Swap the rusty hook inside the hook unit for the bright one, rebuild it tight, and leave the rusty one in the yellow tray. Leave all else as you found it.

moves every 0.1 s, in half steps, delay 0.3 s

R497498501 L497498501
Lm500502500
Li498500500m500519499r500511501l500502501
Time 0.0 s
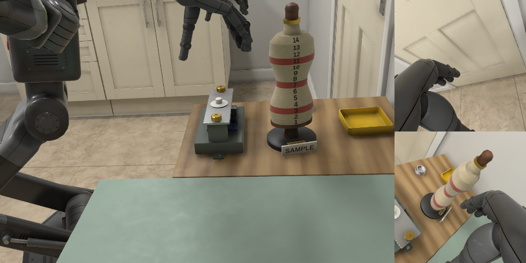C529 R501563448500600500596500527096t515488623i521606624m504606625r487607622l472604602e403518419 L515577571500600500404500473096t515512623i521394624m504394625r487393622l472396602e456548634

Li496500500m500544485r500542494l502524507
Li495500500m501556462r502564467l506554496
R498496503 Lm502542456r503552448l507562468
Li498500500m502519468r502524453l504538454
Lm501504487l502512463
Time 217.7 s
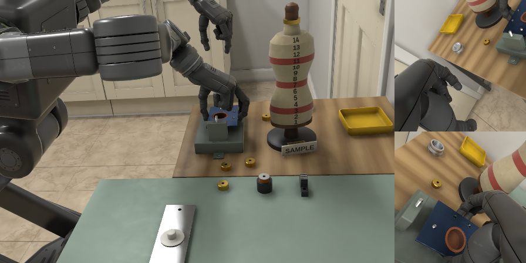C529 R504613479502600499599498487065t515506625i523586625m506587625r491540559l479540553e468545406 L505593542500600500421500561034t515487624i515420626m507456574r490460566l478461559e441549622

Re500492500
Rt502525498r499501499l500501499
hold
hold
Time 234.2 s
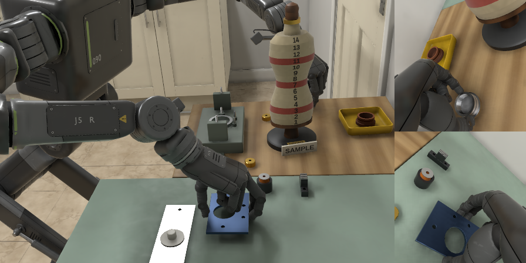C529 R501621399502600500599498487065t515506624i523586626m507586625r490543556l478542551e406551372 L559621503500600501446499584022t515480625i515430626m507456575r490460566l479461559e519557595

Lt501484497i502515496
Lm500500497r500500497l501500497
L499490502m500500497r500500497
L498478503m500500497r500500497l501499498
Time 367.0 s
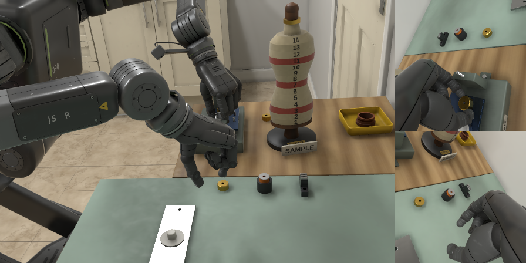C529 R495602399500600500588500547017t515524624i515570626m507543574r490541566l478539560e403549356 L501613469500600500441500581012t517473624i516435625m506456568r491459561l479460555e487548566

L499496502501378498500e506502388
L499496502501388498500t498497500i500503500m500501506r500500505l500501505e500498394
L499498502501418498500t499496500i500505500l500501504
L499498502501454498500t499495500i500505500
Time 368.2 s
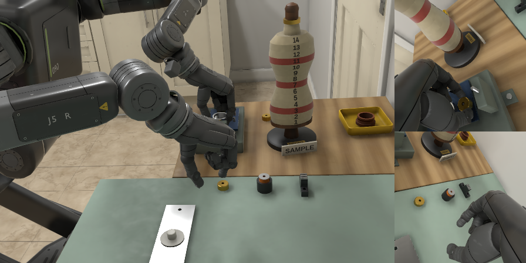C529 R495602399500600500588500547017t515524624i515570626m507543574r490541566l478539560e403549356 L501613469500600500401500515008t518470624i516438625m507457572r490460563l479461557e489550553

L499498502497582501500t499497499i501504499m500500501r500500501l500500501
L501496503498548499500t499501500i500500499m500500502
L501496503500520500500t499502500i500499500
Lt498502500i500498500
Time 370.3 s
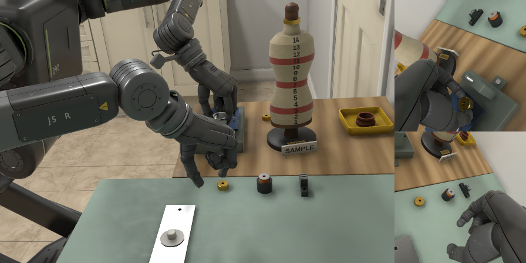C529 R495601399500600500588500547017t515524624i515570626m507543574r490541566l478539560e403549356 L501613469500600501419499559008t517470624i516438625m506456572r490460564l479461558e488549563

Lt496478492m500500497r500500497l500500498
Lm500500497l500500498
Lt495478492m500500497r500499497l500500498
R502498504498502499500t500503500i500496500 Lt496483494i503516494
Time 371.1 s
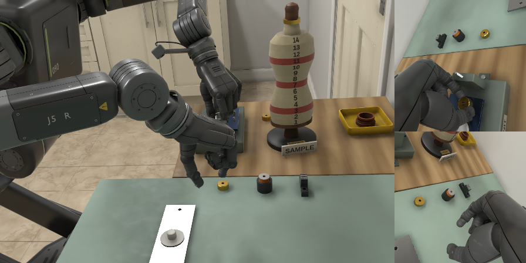C529 R495602400500600500589500546015t515526624i515568626m507543574r490541566l478539560e404549356 L501613469500600500448500586007t520469624i515438625m507456566r490459558l479460552e487548568

R589520539498536499500t500496502i499505502m500500502r500500502l500500501 L500472504t499502500i500498500
R592522541498540499500r500500501 L500450512t498504500i500495500m500500501r500500501l500500501
R592522541498540499500i499506501 L501444540500496500500t497504500m500501503r500500502l500500502
R592522541500540500500e605494551 L501452574500490500500t497503500m500501504r500501503
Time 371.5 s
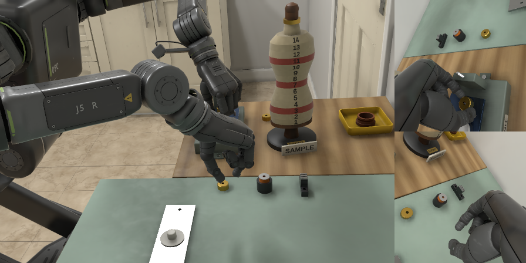C529 R507605404500600500595500531004t516533623i516560624m507543573r490540565l479539559e419545359 L501612469500600500448500585011t520472625i515436625m507456567r490460560l479460554e486546568

R591520540499540497500e601496558 L502464603500484500500t497501500r500501503l500500502e466482589
R589520539499538497500 L504468615500482500500m500500502r500500502e455484599
R573514534499532497500 L505470621500482500500t498500500m500500502r500500502l500500502e444486602
R553510524500524500500 L503472620502482501500r500500502e438494600
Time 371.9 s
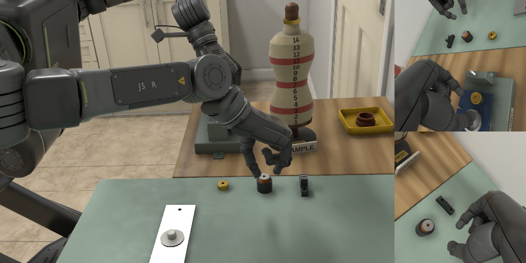C529 R524610412499600500600501506011t515528625i515565625m507543575r490540566l479539560e438544369 L502603478500600500445500583016t517476625i515431625m507457571r490460562l478460556e482542579

R529504513498514499500 L504472618502482501500m499499502l500500502e432498594
L504470618502482501500r500499502e425498590
L505474621500482500500l501501502
L505478621500482500500
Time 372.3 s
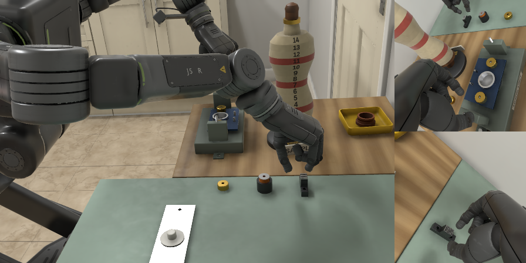C529 R538613417500600500599501487011t515528625i515565625m507543575r490540566l479539560e450544378 L503598500500600500435500576017t515476625i515431625m507457573r490460565l478460558e471540598

L503486620500482500500
L505492616502482501500
L504496599502484501500
L505496576502488501500
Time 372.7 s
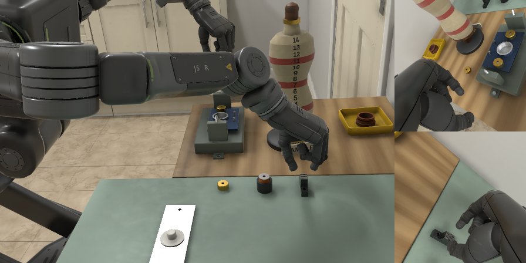C529 R538613418500600500599500486011t515528625i515565625m507543575r490540566l479539560e450545378 L504593523500600500427501568017t515476625i515431625m506457574r490460566l479461560e454543615

L501498543
hold
hold
hold
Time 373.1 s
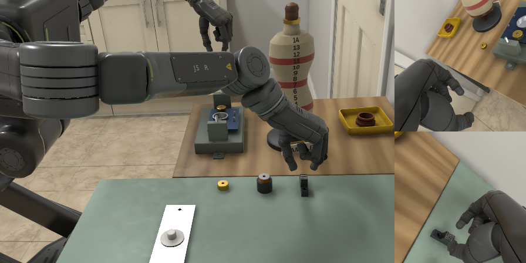C529 R538613418500600500599500486011t515528625i515565625m507543575r490540566l479539560e450545378 L505593541500600500420500561017t515476625i515431625m506457574r490460566l479461560e442546622

hold
hold
L497496498
R498498496
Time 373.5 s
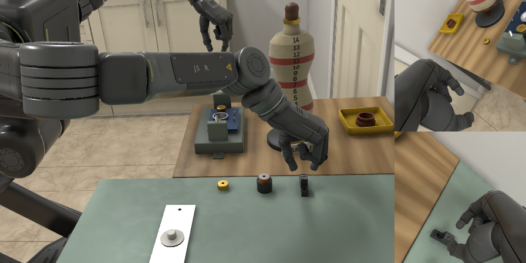C529 R538613418500600500599500486011t515528625i515565625m507543575r490540566l479539560e450545378 L505593542500600500420499560017t515476625i515431625m506457574r490460566l479461560e442547622

hold
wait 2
R499514502
R499528502502500501500
R499538502
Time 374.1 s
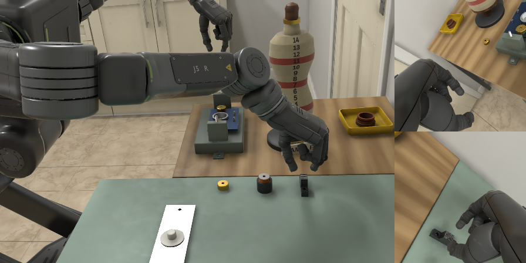C529 R538613417500600500599500486011t515528625i515565625m507543575r490540566l479539560e450545378 L505593541500600500420499560017t515476625i515431625m506457574r490460566l479461560e442546622

R500532500t500505499i500498500
R499520502t500507499i500496500
R498510499
R498500499i500496500
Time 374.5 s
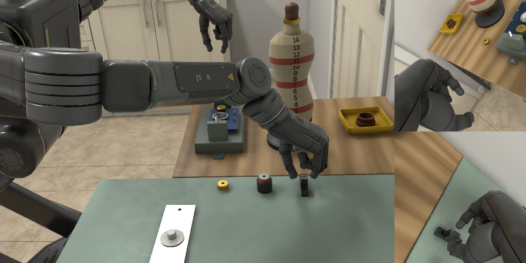C529 R538619418500600500599501486010t515529625i515565625m507543575r490540566l479539560e451548378 L505593541500600500420499560017t515476625i515431625m506457574r490460566l479461560e442546622

Rt500503500i501496500
Ri501496500
Rt500499500i500499500
Rt500504498i500494498m500500499r500500499l500500499
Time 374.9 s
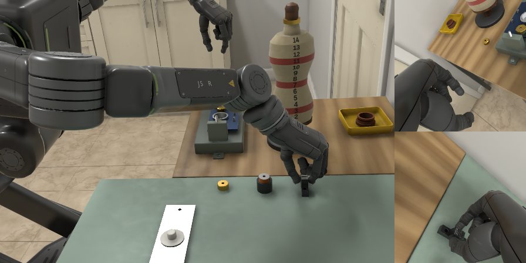C529 R538620418500600500599500486002t515535624i516561626m507543575r490540566l479539560e451549378 L505593541500600500420499560017t515476625i515431625m506457574r490460566l479461560e442546622

Rt501511496i502488496m500500497r500500497l500500497
Rt502516494i503484494
Rt501515495m500500497r500500497l501500497
Rt501515495m500500497r500500497l501501498
Rm500500497l501501498
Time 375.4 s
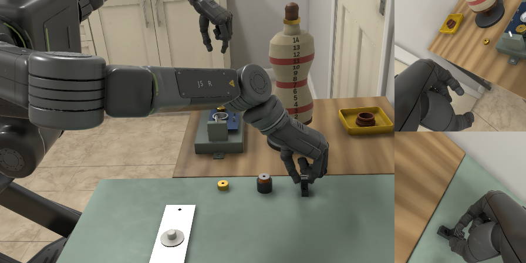C529 R538620418500600500599500486001t516535623i516559625m507543573r490540564l479539558e451549378 L505593541500600500420499560017t515476625i515431625m506457574r490460566l479461560e442546622

Rm500500497r500500497l500500498
R497488501t502515495m500500497r500500497l500500498
R496474502
R485460517m500500497r499501498l500501498
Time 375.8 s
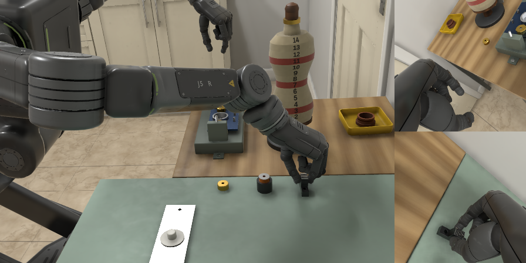C529 R538620418500600500599500486000t515536623i516558625m507544569r491540561l479540555e451549378 L505593541500600500420499560017t515476625i515431625m506457574r490460566l479461560e442546622

R463458541
R441460565m500500497r500501498l500501498e494470499
R427460580
R420462587
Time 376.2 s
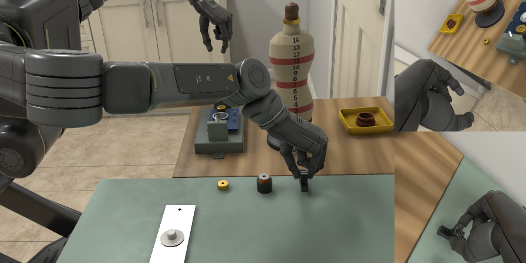C529 R537616420500600500599500486000t516536623i516558625m507544566r490541558l479540553e450546378 L505593541500600500420499560017t515476625i515431625m506457574r490460566l479461560e442546622

R418464590m500501499r499502499
R424464592500498500500
R430464593e525470532
R444466602
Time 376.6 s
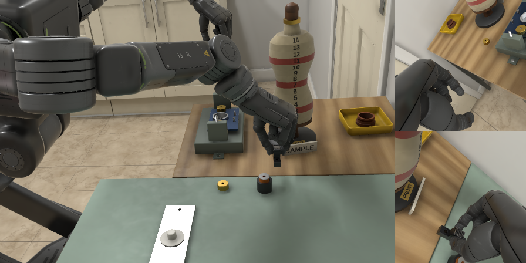C529 R523609434500600500599500486000t516536623i516558625m507544564r490541556l478541551e450541378 L505593541500600500420499560017t515476625i515431625m506457574r490460566l479461560e442546622

R463466609
R483476614
R495490617e563490596
R500508606502498501500e555498590
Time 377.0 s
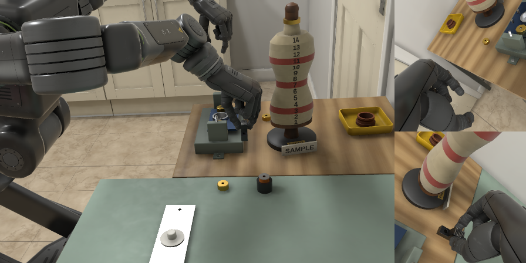C529 R511603453500600500599500486001t516536623i516558625m507545563r490543556l478541551e456536386 L505593541500600500420499560017t515476625i515431625m506457574r490460566l479461560e442546622

R500520583e541504575
R499520551e526512549
R498512522 L498496496
hold
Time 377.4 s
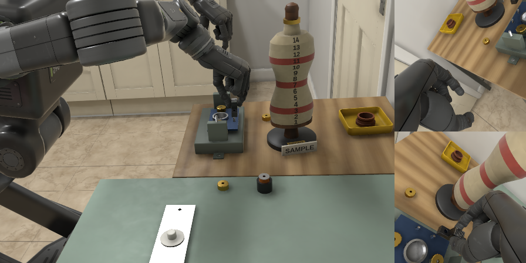C529 R511602474500600500599500487001t516536623i516558625m507545563r490543556l478541551e466535403 L505593542500600500420499560017t515476625i515431625m506457574r490460566l479461560e442547622

hold
hold
hold
hold
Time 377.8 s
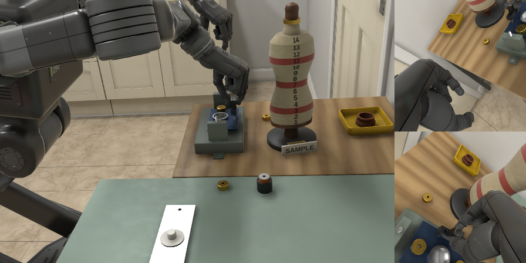C529 R511605478500600501599500487001t516536623i516558625m507545563r490543556l478541551e468537406 L505593541500600500420499560017t515476625i515431625m506457574r490460566l479461560e442546622

R497500498498504499500
R497502498498506499500
R497510498498506499500
R498518499t503515495l500501500
R497524498
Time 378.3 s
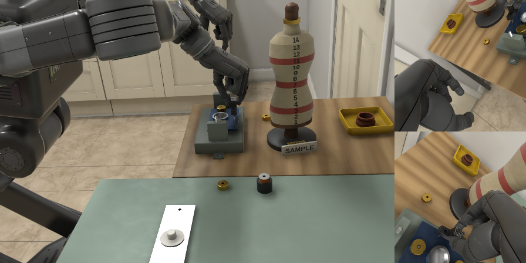C529 R510605478500600500599500485001t516536623i516558625m507545563r490543556l478541551e468537406 L505593541500600500420499560017t515476625i515431625m506457574r490460566l479461560e442546622

R497522498
R498514499
hold
hold
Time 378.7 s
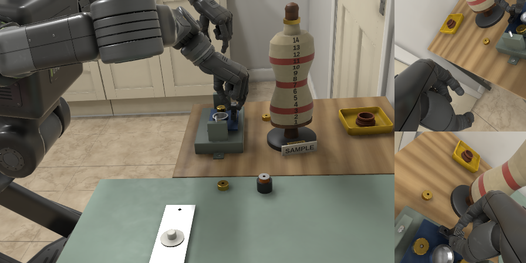C529 R510609478500600500599500484001t516536624i516558625m507545563r490543556l478542551e469539407 L505593542500600500420499560017t515476625i515431625m506457574r490460566l479461560e442546622

L498498499
hold
Rt501508498i501493498
R498498499t501500500i500500501
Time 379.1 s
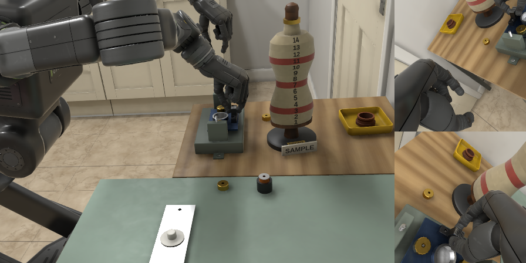C529 R510610478500600500599500484001t516536624i516558625m507545563r490543556l478542551e469540407 L505593541500600500420499560017t515476625i515431625m506457574r490460566l479461560e442546622

Rt500499500i500501500
Rt500499500i500501500
Rt500498500i500502499
Rt500498500i500503500
R497496498t500496500i499504500
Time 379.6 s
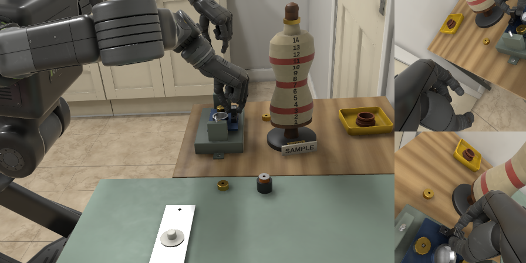C529 R510610478500600500599500484003t516534624i516560626m507545563r490543556l478542551e469540407 L505593542500600500420499560017t515476625i515431625m506457574r490460566l479461560e442546622

Rm500500502r500499502l500499501
Ri499502500m500499506r500498504l501498503
R499494497t499497500i499502500m500500505r500499503l501498506
R498476492500498500500t499492500i499507500m500498505r500499506l501499503
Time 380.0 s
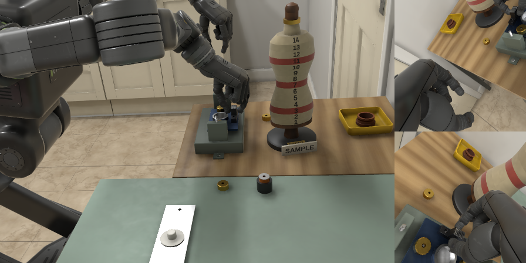C529 R510610478500600500599500484008t516531624i516564625m507545563r490543556l478542551e469540407 L505593542500600500420499560017t515476625i515431625m506457574r490460566l479461560e442546622

R498458480500494500500t499490500i500509500m499498504
R496450450500482500500m499499504r500500504l500500502e464468440
R493456420500470500500r500500502
R491466405500464500500m500501502r500500502
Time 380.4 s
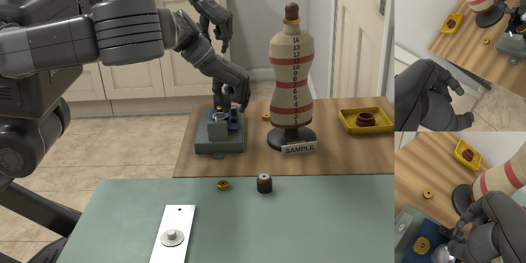C529 R510608478500600500599500485015t515525624i515569626m507543569r490541562l478540556e468538405 L505593542500600500420499560017t515476625i515431625m506457574r490460566l479461560e442546622

R491476408500464500500m500501502l500500502
R499494415500468500500
R506510422500474500500r500499501e442514434
R512524420500470500500
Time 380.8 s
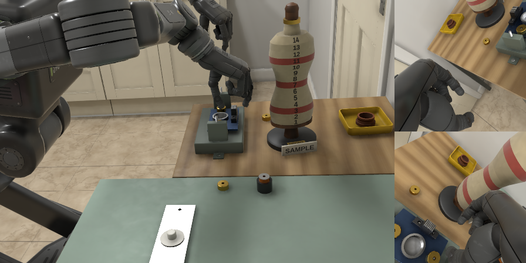C529 R509600464500600500600500503024t515520624i515574626m506543573r490541565l478540558e456535387 L505593541500600500420500560017t515476625i515431625m506457574r490460566l479461560e442546622

R517526419500464500500l501499501
R523530410500460500500
R527534404500458500500
R527536399500458500500
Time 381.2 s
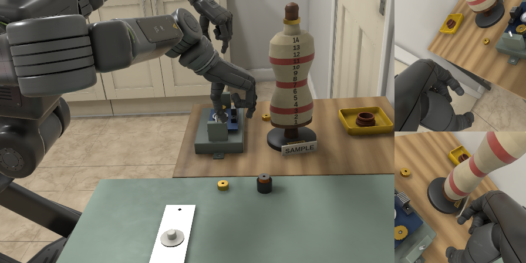C529 R511602449500600499597500523024t515519624i515574626m506543574r490540566l478540559e445539375 L505593542500600500420499560017t515476625i515431625m506457574r490460566l479461560e442547622

R526536401501458498500
R524530416501464498500e477522484
R518522433499472497500
R509510463498484499500
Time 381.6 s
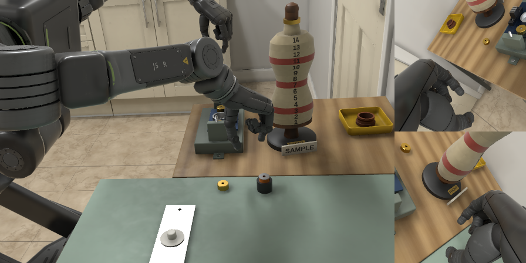C529 R516609431500600500588500548024t515519624i515574626m506543574r490540566l479539560e437545368 L505593541500600500420499560017t515476625i515431625m506457574r490460566l479461560e442547622

R502504485
R498500499500498500500
hold
hold
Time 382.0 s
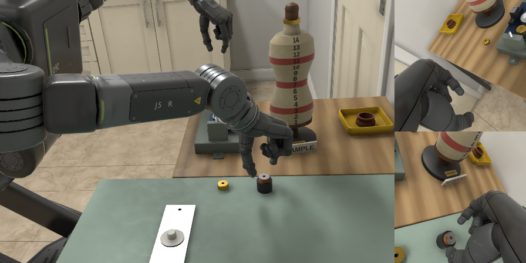C529 R520613420501600500579499561024t515519624i515574626m506543574r490540566l479539560e435547367 L505593541500600501420499560017t515476625i515431625m506457574r490460566l479461560e442546622

R499496502
hold
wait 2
R499498502
hold
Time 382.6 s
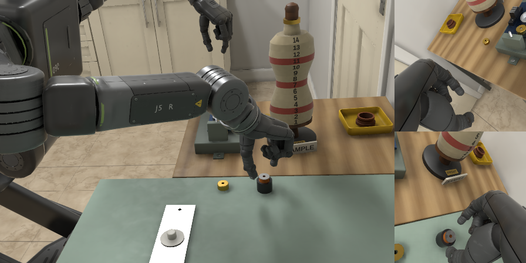C529 R520613420501600500579499561024t515519624i515574626m506543574r490540566l479539560e435547367 L505593541500600500420499560017t515476625i515431625m506457574r490460566l479461560e442546622

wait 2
R498514499
R498530499499500502500
R498538499
R498532499t501502501i500497500
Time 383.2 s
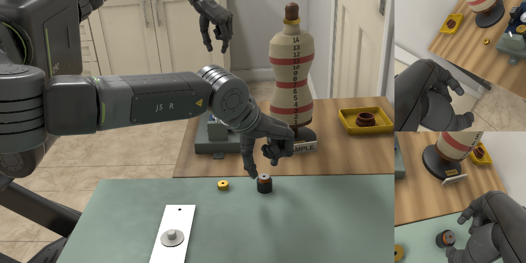C529 R520614420501600500579499561024t515519624i515574626m506543574r490540566l479539560e436548367 L505593541500600500420499560017t515476625i515431625m506457574r490460566l479461560e442546622

R498520499t501504501i500495500
Rt500505500i500495500
R497502501t500506500i500495500
Rt500505500i500494500
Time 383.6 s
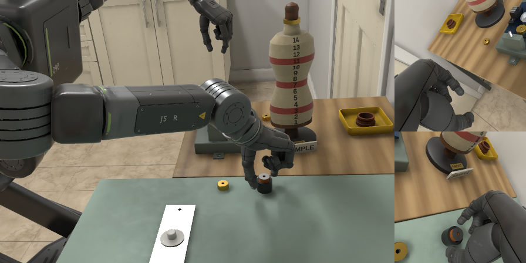C529 R520620420500600500579500561022t515521625i515572626m506543574r490540566l479539560e437550367 L505593541500600500420499560017t515476625i515431625m506457574r490460566l479461560e442546622

Rt500504500
Rt500501499i500498499
Rt500506498i500494498m500500499r500501499l500500499
Rt501510497i501490497m500500497r500500497l501500497
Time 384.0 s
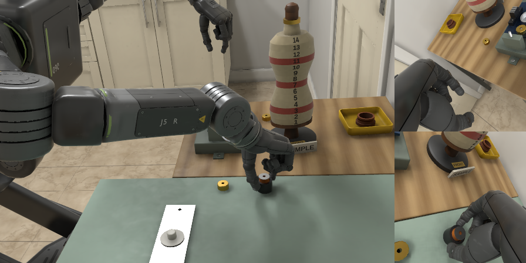C529 R520621420500600500579500561015t515526625i515568626m506543574r490540566l479539560e437551367 L505593541500600500420499560017t515476625i515431625m506457574r490460566l479461560e442546622

Rt501512497i501489497
Rm500500497r500500497
Rm500500497r500500497l501500497
R498488499m500500497
R497474501m500500497r500500497
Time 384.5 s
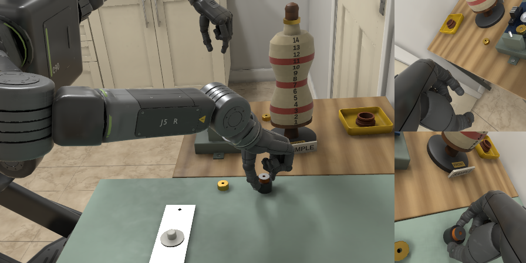C529 R520621420500600500579500561013t515527624i515566625m506543571r490540564l479539557e437551367 L505593541500600500420499560017t515476625i515431625m506457574r490460566l479461560e442546622

R494460517500498500500m500500497r500500497l500500498
R487454544500496500500
R480450570500494500500m500500497r500501497l500501498e514468511
R473448589500492500500e522462518
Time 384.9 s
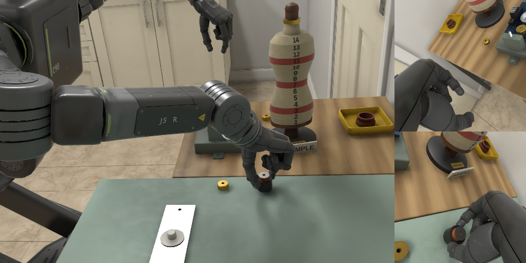C529 R520618420500600500579500561013t515527624i515567625m506544568r490540560l479539554e436549367 L505593541500600500420499560017t515476625i515431625m506457574r490460566l479461560e442546622

R469448599500492500500
R469450603500492500500m500501498r500501499l500501499
R469452603500492500500
R469454603502490501500e537466535
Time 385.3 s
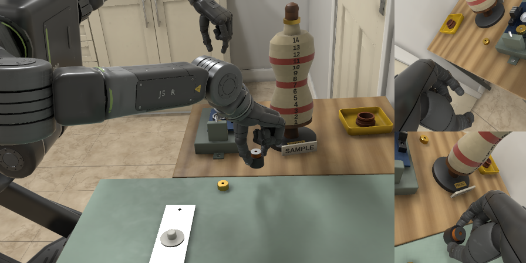C529 R516609433500600500576500564013t515527624i515567625m506544564r490540558l479540552e440543370 L505593541500600500420499560017t515476625i515431625m506457574r490460566l479461560e442546622

R467462607502490501500t500511498r499501499l500501499
R466476608500490500500
R466492608500492500500
R466504604501492498500r500502499
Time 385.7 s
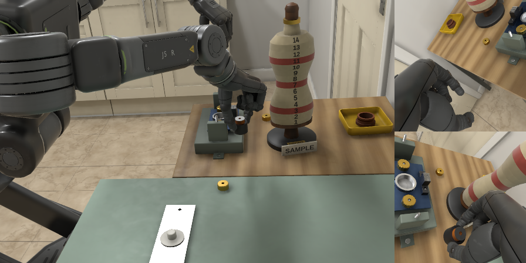C529 R510601453500600500573500569014t515527624i515567625m506545563r490541557l478541551e446537376 L505593541500600500420499560017t515476625i515431625m506457574r490460566l479461560e442546622

R471520588503492499500e546496555
R479536560e536508541
R488538530
R493524512500498500500
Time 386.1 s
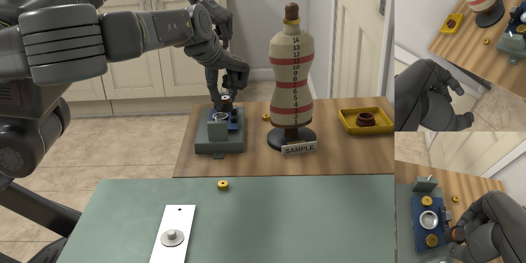C529 R504600473500600500569500573014t515527624i515566625m506545563r490543556l478542551e456535387 L505593542500600500420499560017t515476625i515431625m506457574r490460566l479461560e442546622

hold
hold
hold
hold
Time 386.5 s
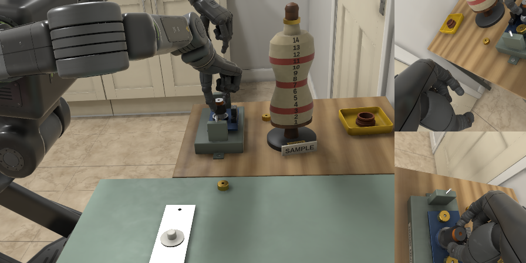C529 R502606479500600500567500574014t514527624i515566625m506545563r490543555l478542551e459537390 L505593541500600500420499560017t515476625i515431625m506457574r490460566l479461560e442546622

R499498497
R500498496
R500500493
hold
hold
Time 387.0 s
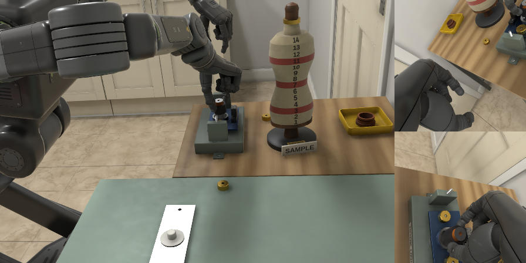C529 R502606479500600500567500574014t514527624i515566625m506545563r490543555l478542551e459537390 L505593542500600500420499560017t515476625i515431625m506457574r490460566l479461560e442546622

hold
R499500502499502506500
R499502506497502512500
R500506507
R498512503
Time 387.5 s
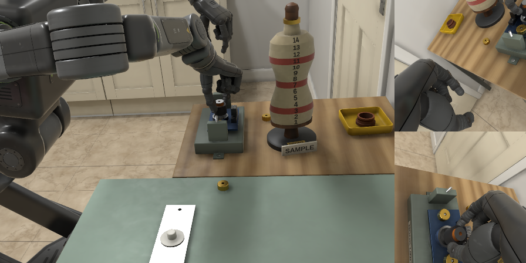C529 R502606478500600500567500574014t514527624i515566625m506545563r490543555l478542551e459537390 L505593542500600500420499560017t515476625i515431625m506457574r490460566l479461560e442546622

R498516499
R497518498
R498516499500500500500
R498516499
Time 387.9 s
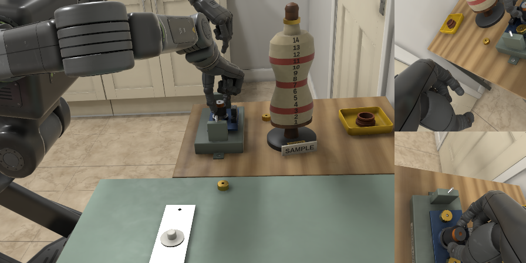C529 R502608480494600498567505574014t514527624i515566625m506545563r490543555l478542551e460538392 L505593542500600500420499560017t515476625i515431625m506457574r490460566l479461560e442546622

hold
hold
hold
Rt501506499i501495499
